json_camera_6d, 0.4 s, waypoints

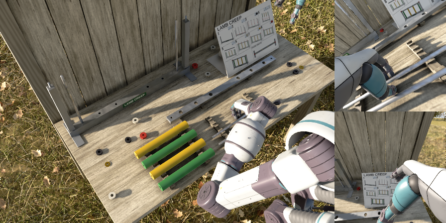R 550 -465 1449, -42 64 65, -25 -76 59, 119, tips 21 -14 152, 30 130 154, 6 130 154. L 378 35 1594, 3 60 80, 58 64 -51, 24, tips 22 -36 153, 33 -81 155, 9 -80 154. Base. Camera 1326, -4 -60 -80
{"right": {"position": [0.550, -0.465, 1.449], "rotation": [-0.874, -0.089, -0.478, -0.248, -0.765, 0.595], "gripper": 0.119, "thumb": [0.021, -0.014, 0.152], "index": [0.030, 0.130, 0.154], "middle": [0.006, 0.130, 0.154]}, "left": {"position": [0.378, 0.035, 1.594], "rotation": [0.815, -0.476, 0.330, 0.579, 0.639, -0.506], "gripper": 0.024, "thumb": [0.022, -0.036, 0.153], "index": [0.033, -0.081, 0.155], "middle": [0.009, -0.080, 0.154]}, "base": [0.000, 0.000, 0.000]}

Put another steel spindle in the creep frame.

{"right": {"position": [0.550, -0.466, 1.449], "rotation": [-0.874, -0.089, -0.478, -0.248, -0.765, 0.595], "gripper": 0.119, "thumb": [0.021, -0.014, 0.152], "index": [0.030, 0.130, 0.154], "middle": [0.006, 0.130, 0.155]}, "left": {"position": [0.376, 0.032, 1.591], "rotation": [0.809, -0.483, 0.334, 0.587, 0.635, -0.503], "gripper": 0.016, "thumb": [0.022, -0.039, 0.153], "index": [0.033, -0.076, 0.154], "middle": [0.009, -0.075, 0.154]}, "base": [0.000, 0.000, 0.000]}
